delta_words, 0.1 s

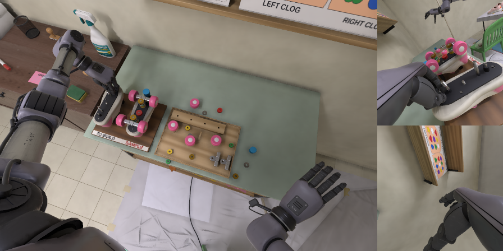R 369 570 44, 82 44 37, 18 -80 57, 96, tips 15 -12 123, 26 105 124, 5 106 125, -16 106 122, -40 102 103. L -352 731 453, 7 99 -11, -95 10 28, 2, tips 15 -38 124, 21 -56 125, 5 -55 125, -12 -43 56, -28 -40 51. Base. Head 33 69. Camera 869, 0 93 36, 100 0 0

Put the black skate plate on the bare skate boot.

R right 0m500500500r500500500 L right 0 tipaway 0 open 2t500501500i500499500m500499500r500500500l500500500 B500500500 E499500
